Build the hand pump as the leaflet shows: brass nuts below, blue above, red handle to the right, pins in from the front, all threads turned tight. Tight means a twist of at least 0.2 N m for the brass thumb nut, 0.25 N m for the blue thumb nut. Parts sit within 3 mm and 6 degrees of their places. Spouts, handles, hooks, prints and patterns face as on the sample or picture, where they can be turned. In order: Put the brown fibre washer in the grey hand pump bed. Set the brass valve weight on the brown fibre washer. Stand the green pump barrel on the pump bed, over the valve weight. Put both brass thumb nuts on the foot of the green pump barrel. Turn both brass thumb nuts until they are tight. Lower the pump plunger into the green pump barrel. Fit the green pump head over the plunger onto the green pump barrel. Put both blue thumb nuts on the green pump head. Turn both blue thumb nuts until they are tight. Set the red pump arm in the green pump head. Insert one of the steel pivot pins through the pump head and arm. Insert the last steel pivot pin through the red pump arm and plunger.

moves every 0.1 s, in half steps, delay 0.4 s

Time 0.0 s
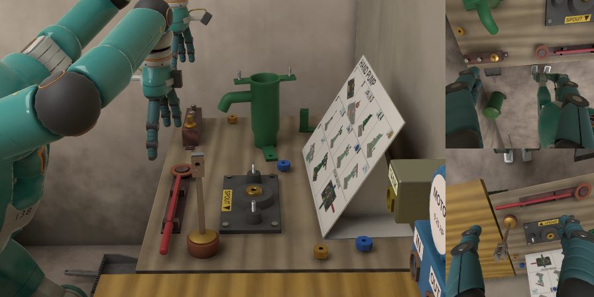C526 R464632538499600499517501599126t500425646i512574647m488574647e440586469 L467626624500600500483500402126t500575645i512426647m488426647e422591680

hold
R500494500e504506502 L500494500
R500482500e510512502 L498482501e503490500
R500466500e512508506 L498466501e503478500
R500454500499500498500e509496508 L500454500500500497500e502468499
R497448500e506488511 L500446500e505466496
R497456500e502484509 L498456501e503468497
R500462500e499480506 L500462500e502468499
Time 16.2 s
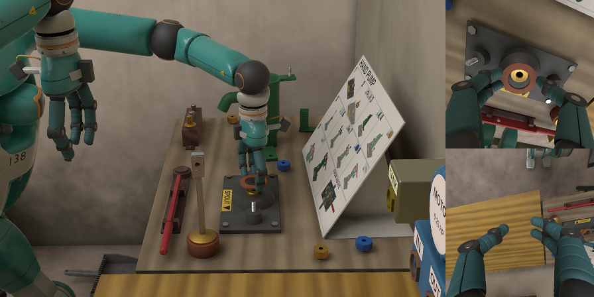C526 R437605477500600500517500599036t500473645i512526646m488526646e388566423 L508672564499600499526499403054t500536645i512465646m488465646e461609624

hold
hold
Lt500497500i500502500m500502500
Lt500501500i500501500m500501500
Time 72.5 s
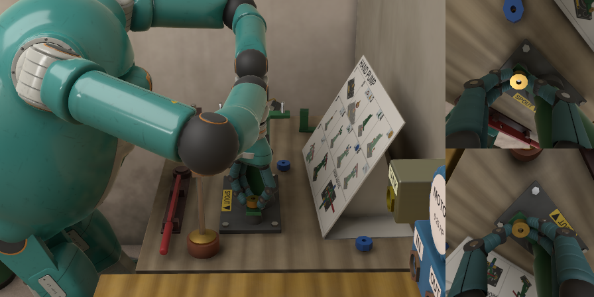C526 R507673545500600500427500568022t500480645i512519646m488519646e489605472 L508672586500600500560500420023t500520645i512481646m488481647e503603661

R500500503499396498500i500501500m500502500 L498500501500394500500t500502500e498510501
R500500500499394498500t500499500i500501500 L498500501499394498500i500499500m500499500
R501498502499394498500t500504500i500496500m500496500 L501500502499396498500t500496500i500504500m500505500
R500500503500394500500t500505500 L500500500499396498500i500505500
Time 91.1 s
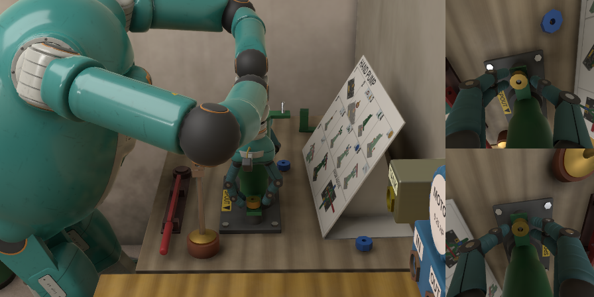C526 R507672545500600500400500502034t500474646i512525647m488525646e490601473 L508672586500600500598500480035t500526645i512475647m488474646e502606661

R500500500500502500500t500505500i500495500m500501500 L501500502502502499500t500495500i500505500m500499500
R500500500500506500500t500505499i500496499m500496499 L501500502502506499500t500499500i500502500m500502499
R500500500500506500500t500515494i500489496m500487496 L500500500500506500500t500489496i500508497m500512496
R500500500500504500500t500517493i500487495m500484495 Lt500480491i500515494m500520493
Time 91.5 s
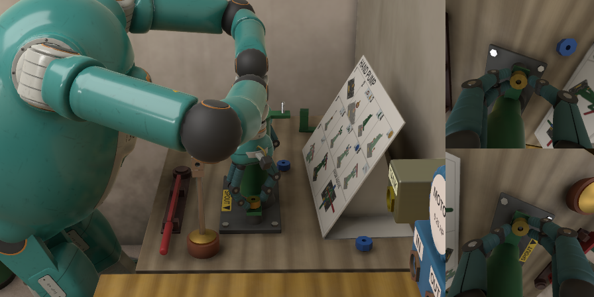C526 R506672545500600500409500459024t500478646i512521647m488519647e491600473 L508672587500600500597501525026t500522645i512479647m488480647e502607662

R500500500500506500500t500513494i500490496m500490496 L501500502500506500500t500481491
R500500500500520500500t500514494i500490496m500490496 L501500502500520500500t500482492
R500500500500532500500t500515494i500489496m500489496 L500500500500532500500t500482492
R500500500500536500500t500518492i500487495m500487495 L500500500500536500500t500479491i500515495m500520493
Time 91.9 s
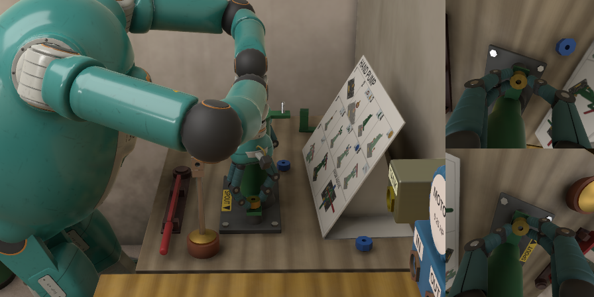C526 R506672545500600500408500461021t500480646i512519647m488517647e491600473 L508672587500600500597500522022t500520646i512481647m488480647e502607662

R500500500500536500500t500521491i500484494m500485494 L500500500500538500500t500477489i500517493m500522491
R500500500500538500500t500523489i500483493m500483493 L500500500500538500500t500476488m500523491
R502498499500538500500i500482493e499496498 L500500500501538502500t500477489m500522491
R502498499500536500500 L500500500503540500500m500521492
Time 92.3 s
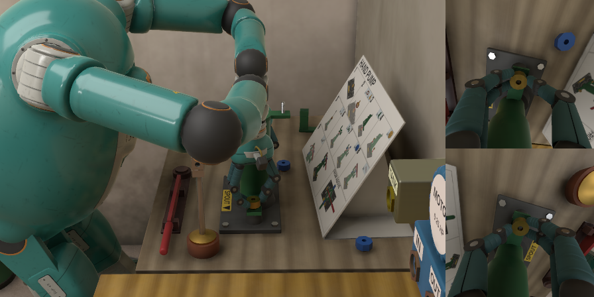C526 R506673545500600500404500474019t500481645i512519646m488516646e491601473 L508672587500600500600500510019t500518645i512483646m488481646e502606662

R500498500500534500500t500523489m500483493 L501500502502538499500m500520492
R500498500500522500500 L503500503500524500500
Lt500478490m500518493
hold
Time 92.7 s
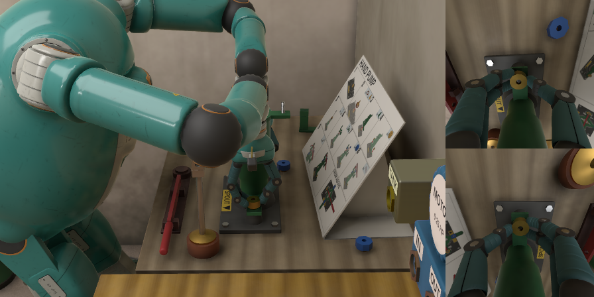C526 R507673545500600500400500501019t500481645i512518646m488516646e491602473 L508672587500600500599500483018t500518645i512483646m488483646e502605661

R500498500502502499500 L501498504
hold
R500498500500502500500 Li500517494
Rt500518492i500487495m500486495 Lm500517493
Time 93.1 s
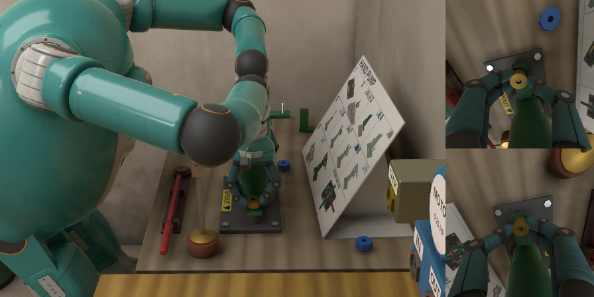C526 R507673545500600500401500517019t500481645i512518646m488516646e490602473 L508672586500600500595500467019t500518645i512482646m488483646e503605661

R500498500500500500500t500506498i500496499m500495499
R499498498500498500500t500499500i500501500m500501500 Lt500479490
R499500498500494500500t500498500i500502500m500502500
R500500500500492500500t500497500i500503500m500503500
R500500500500490500500t500496500i500504500m500504500
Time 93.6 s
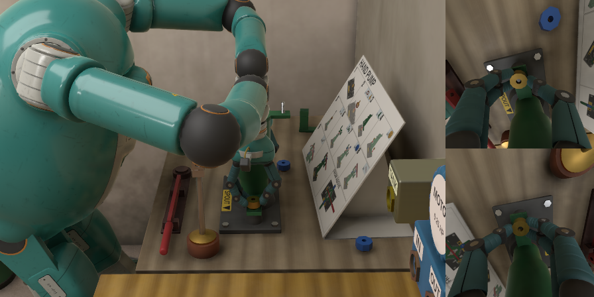C526 R507673545500600500401500517019t500481645i512518646m488516646e490602473 L508672586500600500595500468019t500518645i512482646m488483646e503605661

R500500500500486500500t500495500i500505500m500507500
R500500500499466498500t500497500m500505500
R500500503499448498500
R500500503500440500500
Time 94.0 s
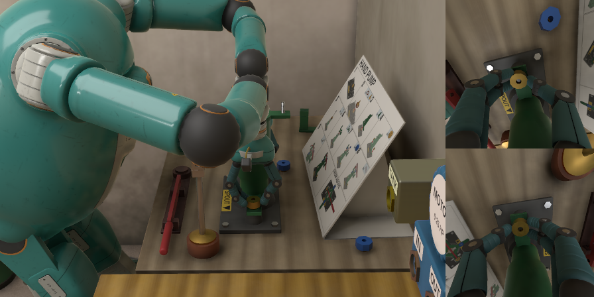C526 R507672545500600500401500512024t500478645i512520646m488519647e490602473 L508672586500600500595500467019t500518645i512482646m488483646e503605661

R500500503498442501500t500504500i500496500m500495500
R498500501498460501500t500505500i500491500
R498500504500480500500i500496500m500495500
Rt500505500i500496500m500495500
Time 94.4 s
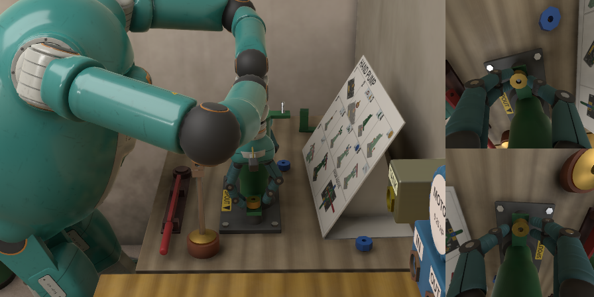C526 R507672545501600500401501488033t500474645i512525646m488525647e490601473 L508672586500600500595500467019t500518645i512482646m488483646e503605661

R501500502500502500500t500501500i500499500m500498500
R500500500500506500500t500509497i500492498m500493498
R498500501500506500500t500516493i500486495m500488495
R500500500500506500500t500522490i500481493m500484493
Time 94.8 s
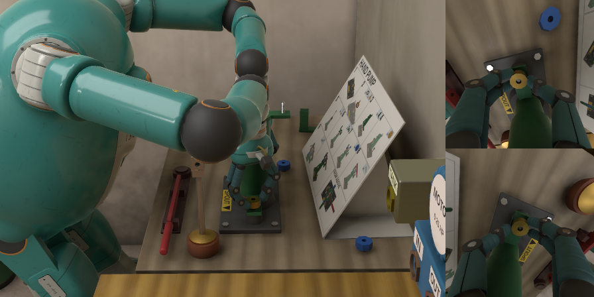C526 R506672545500600500409500458025t500478645i512520647m488521647e491600473 L508672586500600500595500467019t500518645i512482646m488483646e503605661

R500500500500508500500i500483493m500486494
R500498500500518500500t500522490i500482493m500485494
R501498502500530500500i500482493
R501498502500536500500t500524489i500481492m500483493
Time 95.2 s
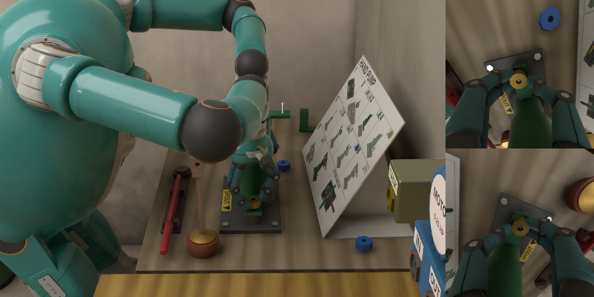C526 R506672545500600500408500461020t500480645i512519646m488517646e491600473 L508672586500600500595500467019t500518645i512482646m488483646e503605661

R500498500500536500500t500526487i500479491m500481492
R500498500500538500500t500528486i500478490m500479491
R501498502500538500500i500478491e500498500
R501498502502538499500t500527487m500480492
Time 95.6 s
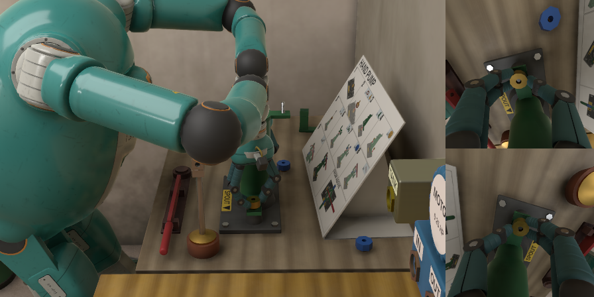C526 R507673545500600500404500473019t500481645i512517646m488516646e491601473 L508672586500600500595500467019t500518645i512482646m488483646e503605661

R500498500502536499500 L501500504
R500498500500524500500
hold
Rt500525488i500480492m500480492
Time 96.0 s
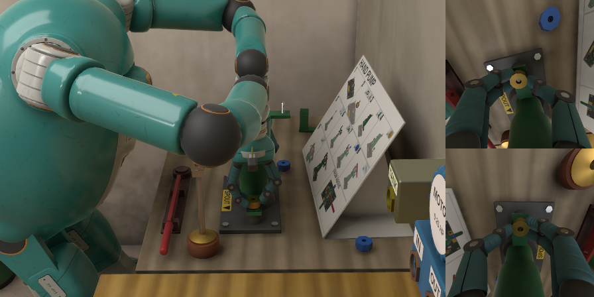C526 R507673545500600500400500500018t500481644i512517646m488517646e490602473 L508672586500600500595500467019t500518645i512482646m488483646e503605661

hold
Rt500519491i500485494m500485494 Lt500484493i500513495m500513495
R500498500500500500500t500507498i500495499m500495499 L500500503502500499500t500494498i500505499m500504499
R500498500500496500500t500499500i500501500m500501500 L501500502502496499500t500501500i500499500m500499500
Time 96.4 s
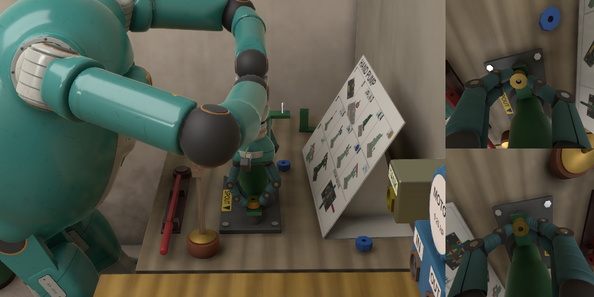C526 R507673545500600500401500516018t500481645i512517646m488517646e490602473 L508672586500600500595500467019t500518645i512482646m488483646e503605661

R500500500500496500500t500498500i500502500m500502500 L501500502500494500500t500502500i500498500m500498500
R500500500500494500500t500497500i500503500m500503500 L501500502500494500500t500503500i500497500m500496500
R500500500500494500500t500497500i500504500m500504500 L501500504500494500500t500504500i500496500m500495500
R500500500500496500500t500492500i500510500m500509500 L501500502500496500500t500508500i500492500m500489500
Rt500494500m500507500 L500500500500498500500m500489500
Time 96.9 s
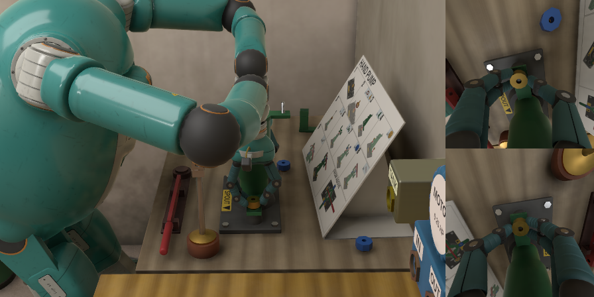C526 R507672545500600500401500513021t500480645i512518646m488519646e490602473 L508672586500600500595500470022t500520645i512481646m488482647e503605661

Rt500495500i500506500 Lm500494500
Rm500502500
Lm500501500
hold
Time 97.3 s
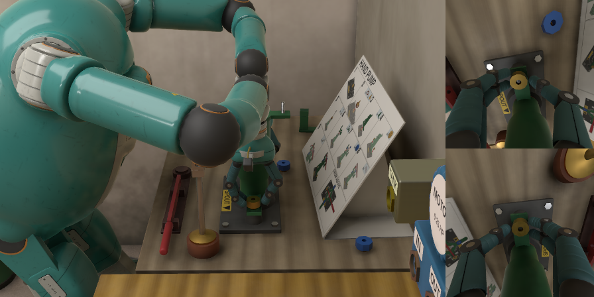C526 R507672545500600500400500509033t500474645i512524646m488524646e490602473 L508672587500600500596500474034t500526645i512475646m488475647e502605661

hold
hold
R500502500
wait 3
R500492500 L500492500
R500484500 L501486502
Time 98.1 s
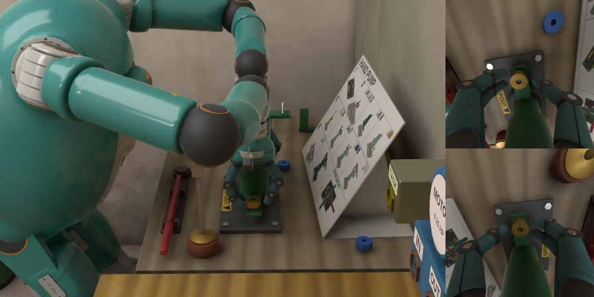C526 R507673545500600500400500509039t500471645i512528646m488528646e490602473 L508672586500600500596500474041t500529645i512472646m488472647e503605661

R499474498501502502500 L500474510
R497468497501506504500 L498466520t500505500i500495500m500496500
R497464493499514508500t500503500i500497500m500497500 L497460541t500513500i500487500m500487500
R495466491500520513500t500499500i500500501m500500501 L497460559t500521500i500479500m500479500
R496472488501526517500t500504499i500497499m500497499 L496462578
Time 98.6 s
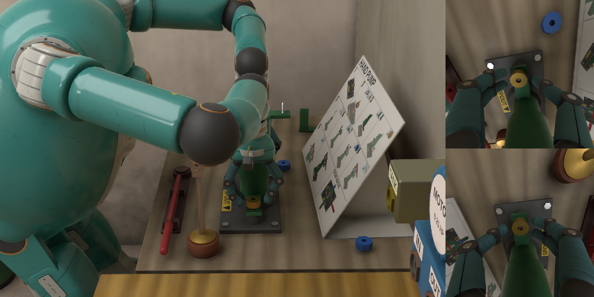C526 R507671545500600500400500509039t500471645i512528646m488528646e490601473 L508671587500600500596500474040t500529645i512472646m488472647e503604661

R493476485501530520500t500500501i500501500m500501500 L495466589t500511500
R492478483498530520500 L496468593e446458582
R495478484496530521500t500499501 L496468593e439454577
R493478485496530521500 L496466593
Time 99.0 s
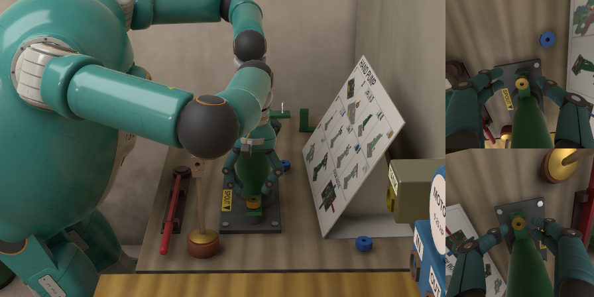C526 R506664543494600501402494519037t500472645i512527647m488526647e490597471 L508663595500600500596500474062t500540645i512461647m488461647e500599670

R493478485496528521500 L495468589
R492480483494528521500e499486496 L495474576
R493480482492528522500 L496478562
R493478485492528522500 L498484542
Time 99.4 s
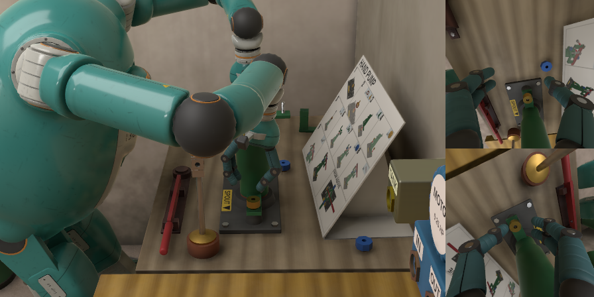C526 R504659540479598503411480540037t500472646i512527646m488527646e488596469 L507655615500600500596500474083t500551645i512451646m488451647e488590688

R493478485491528520500 L502490524
R493480485491528520500 L500498510
R493480485489526522500 L500500503
R495478484489526522500
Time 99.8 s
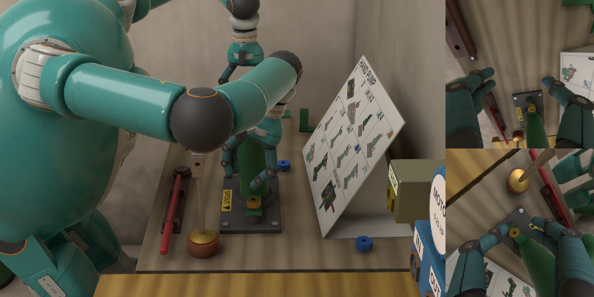C526 R502654536465593504426469560038t500472646i512527646m488527647e488593468 L506649632500600500596500474083t500551645i512450646m488451647e474583700

R493480485486526521500
R492480483486526521500
R492480483485524523500
R493480485485524523500
